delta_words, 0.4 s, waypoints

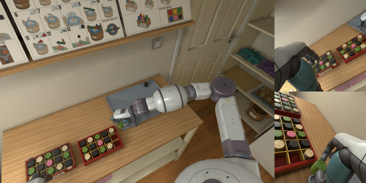R -95 938 539, -4 100 2, -96 -5 29, 15, tips 24 33 133, 26 82 136, 9 55 82. L -308 693 92, 1 100 1, 48 0 -88, 119, tips 21 14 152, 30 -130 154, 6 -130 154. Base. Camera 1024, 1 75 66, 100 -1 0

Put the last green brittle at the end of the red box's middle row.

R left 42 down 9 near 61 tipaway 0 close 15t500502499i500496498m500500500 L right 0 tipaway 0 B500500500
